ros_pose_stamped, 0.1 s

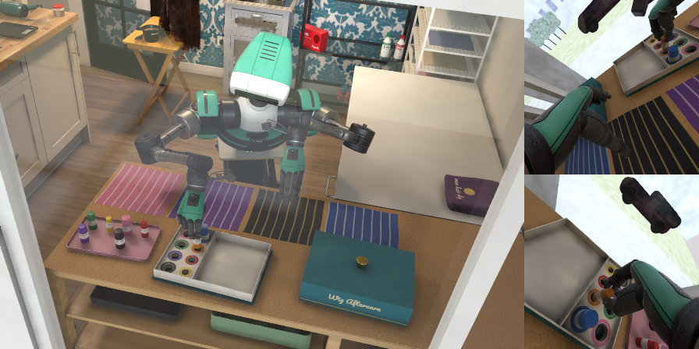R 699 -274 894, 0 0 -100, 96 -29 1, 12, tips 15 31 124, 24 58 126, 7 57 125, -10 43 56, -22 42 51. L 585 22 976, 0 0 -100, -96 29 0, 96, tips 15 12 123, 21 -106 124, 4 -106 125, -13 -107 122, -28 -104 102. Base. Camera 1880 -330 1993, -79 17 -59, 16 99 7
right_pose: {position: {x: 0.6985, y: -0.2744, z: 0.8940}, orientation: {x: 0.805, y: 0.594, z: 0.001, w: 0.002}}
right_gripper: {position: 0.0120}
right_thumb: {thumb_x: 0.0152, thumb_y: 0.0310, thumb_z: 0.1243}
right_index: {index_x: 0.0238, index_y: 0.0584, index_z: 0.1257}
right_middle: {middle_x: 0.0067, middle_y: 0.0575, middle_z: 0.1248}
right_ring: {ring_x: -0.0103, ring_y: 0.0429, ring_z: 0.0562}
right_little: {little_x: -0.0220, little_y: 0.0419, little_z: 0.0510}
left_pose: {position: {x: 0.5854, y: 0.0217, z: 0.9757}, orientation: {x: -0.594, y: 0.804, z: 0.001, w: 0.001}}
left_gripper: {position: 0.0960}
left_thumb: {thumb_x: 0.0151, thumb_y: 0.0120, thumb_z: 0.1231}
left_index: {index_x: 0.0211, index_y: -0.1057, index_z: 0.1242}
left_middle: {middle_x: 0.0040, middle_y: -0.1062, middle_z: 0.1253}
left_ring: {ring_x: -0.0125, ring_y: -0.1069, ring_z: 0.1215}
left_little: {little_x: -0.0281, little_y: -0.1044, little_z: 0.1022}
base: {forward: 0.0000, left: 0.0000, turn_left: 0.000}

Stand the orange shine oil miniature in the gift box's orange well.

right_pose: {position: {x: 0.6991, y: -0.2743, z: 0.8920}, orientation: {x: 0.804, y: 0.594, z: 0.001, w: 0.002}}
right_gripper: {position: 0.0000}
right_thumb: {thumb_x: 0.0172, thumb_y: 0.0443, thumb_z: 0.1202}
right_index: {index_x: 0.0219, index_y: 0.0492, index_z: 0.1226}
right_middle: {middle_x: 0.0062, middle_y: 0.0524, middle_z: 0.1226}
right_ring: {ring_x: -0.0105, ring_y: 0.0432, ring_z: 0.0560}
right_little: {little_x: -0.0216, little_y: 0.0419, little_z: 0.0509}
left_pose: {position: {x: 0.5853, y: 0.0220, z: 0.9758}, orientation: {x: -0.594, y: 0.804, z: 0.001, w: 0.001}}
